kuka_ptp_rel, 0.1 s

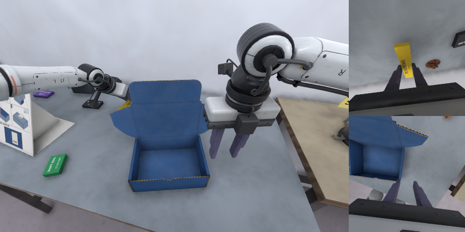R joints 97 38 -82 117 -80 99 -103, 377 -130 961, 1 -1 -100, 6 -100 1, 45. L joints 99 28 -123 60 -74 31 9, 744 214 870, 58 -21 -78, 35 94 1, 35. Torso joints 315. Base. Head 0 42. Camera 154 0 1291, 74 0 -67, 0 -100 0

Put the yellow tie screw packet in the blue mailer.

L: PTP_REL {A1 3.84, A2 3.31, A3 -0.51, A4 5.74, A5 -1.40, A6 0.82, A7 0.91}
L: GRIP(24.6)
